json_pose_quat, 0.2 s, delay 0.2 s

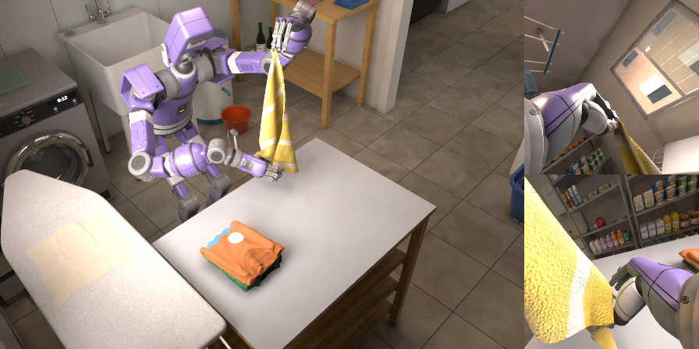R 634 -15 960, 6 82 -57, 100 -8 0, 57, tips 15 11 124, 21 83 126, 4 82 125, -12 83 122. L 607 35 1402, 34 -75 -57, -23 52 -82, 0, tips 16 -44 124, 22 -52 126, 5 -43 122, -13 -47 122. Base. Camera 1584 -920 2102, -55 49 -67, 69 73 -3
{"right": {"position": [0.634, -0.015, 0.960], "rotation": [0.314, -0.650, -0.603, -0.340], "gripper": 0.057, "thumb": [0.015, 0.011, 0.124], "index": [0.021, 0.083, 0.126], "middle": [0.004, 0.082, 0.125], "ring": [-0.012, 0.083, 0.122]}, "left": {"position": [0.607, 0.035, 1.402], "rotation": [0.098, -0.184, 0.866, -0.454], "gripper": 0.000, "thumb": [0.016, -0.044, 0.124], "index": [0.022, -0.052, 0.126], "middle": [0.005, -0.043, 0.122], "ring": [-0.013, -0.047, 0.122]}, "base": [0.000, 0.000, 0.000]}

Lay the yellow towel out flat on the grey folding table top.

{"right": {"position": [0.633, -0.013, 0.958], "gripper": 0.044, "thumb": [0.015, 0.017, 0.124], "index": [0.021, 0.075, 0.126], "middle": [0.004, 0.074, 0.125], "ring": [-0.012, 0.075, 0.122]}, "left": {"thumb": [0.020, -0.076, 0.105], "index": [0.018, -0.028, 0.114], "middle": [0.005, -0.040, 0.120], "ring": [-0.013, -0.048, 0.122]}}
